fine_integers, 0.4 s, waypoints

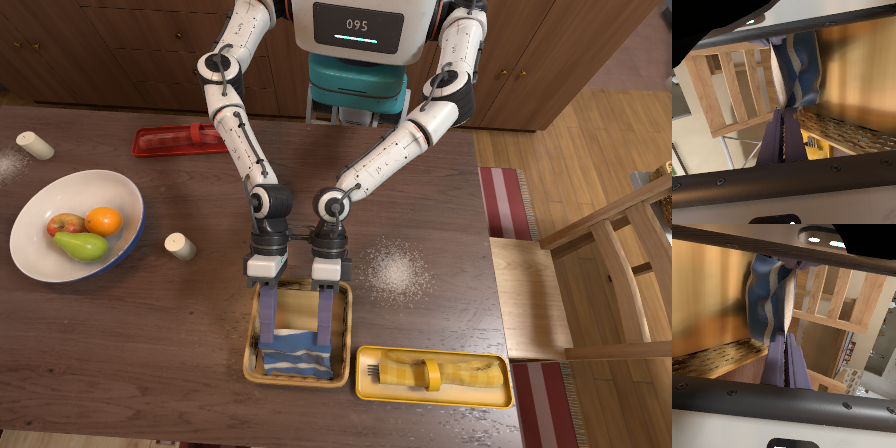R 815 -50 113, 81 11 -57, 57 8 82, 3. L 799 57 114, 81 11 -57, -57 -7 -82, 3. Base. Camera 854 82 754, -42 -7 -90, -19 98 2
81493,-5033,11339,15480,17673,9192,310,79916,5747,11371,-17286,15178,-7867,326,0,0,0

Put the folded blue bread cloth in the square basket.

77676,-5523,7736,17046,19408,7225,574,76117,5272,7778,-19102,16743,-6192,521,-5,-1,-1
